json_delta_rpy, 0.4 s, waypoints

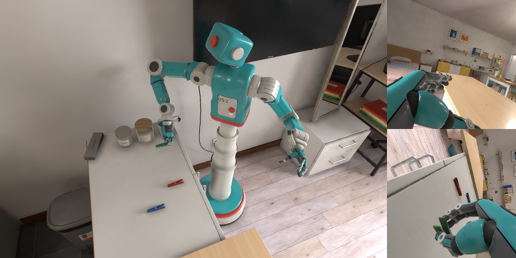R 260 -225 54, 26 -16 -95, 70 71 7, 12, tips 10 19 82, 16 41 83, 4 41 83, -6 27 42, -14 26 38. L 308 311 217, 85 -48 -23, -53 -79 -30, 63, tips 10 8 81, 14 -69 82, 3 -70 83, -8 -70 80, -19 -69 68. Camera 906 210 899, -65 -30 -70, -41 91 -1

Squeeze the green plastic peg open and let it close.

{"right": {"position": {"x": 24.8, "y": -32.7, "z": 36.9}, "rotation": {"roll": -2.4, "pitch": -14.5, "yaw": -4.9}, "grip": 0.00, "thumb": {"thumb_x": 1.4, "thumb_y": 9.6, "thumb_z": -2.9}, "index": {"index_x": -1.0, "index_y": -5.8, "index_z": -1.1}, "middle": {"middle_x": -0.2, "middle_y": -3.7, "middle_z": -1.8}, "ring": {"ring_x": 0.0, "ring_y": 0.0, "ring_z": -2.0}, "little": {"little_x": 0.0, "little_y": 0.0, "little_z": -2.0}}, "left": {"position": {"x": 0.0, "y": 0.2, "z": -0.1}}}
